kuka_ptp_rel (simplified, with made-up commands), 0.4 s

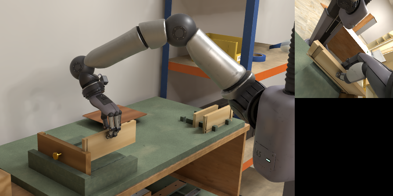R joints 140 15 -21 78 21 -94 -151, 437 -284 159, -3 0 -100, -52 86 2, 8, tips 12 27 104, 18 47 106, 3 48 104, -11 48 102. Torso joints 655. Base. Camera 737 798 612, -33 -90 -30, -94 34 4

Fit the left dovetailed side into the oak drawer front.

PTP_REL {A1 -3.89, A2 0.32, A3 0.22, A4 1.07, A5 1.13, A6 4.16, A7 -2.27}
GRIP(0.0)
